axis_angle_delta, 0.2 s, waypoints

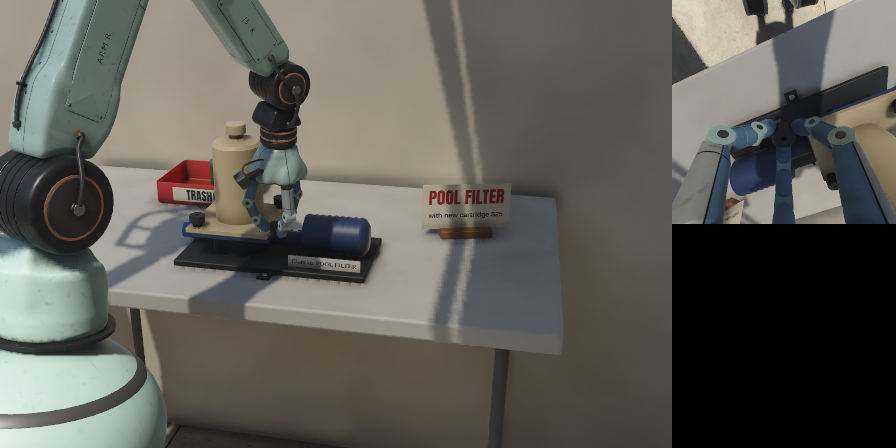R 378 -80 862, 7 9 -99, 62 77 11, 22, tips 0 -19 145, 16 9 146, -17 9 146. Base. Camera -736 -735 1389, 83 41 -38, 44 -90 -1

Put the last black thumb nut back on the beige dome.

position: 1.0 1.6 0.9; rotation: 0.06 -0.02 1.00 9.1; gripper: 0.7; thumb: 0.0 1.3 -0.7; index: -1.9 -0.8 -1.0; middle: 2.0 -1.1 -1.2
base: 0.0 0.0 0.0
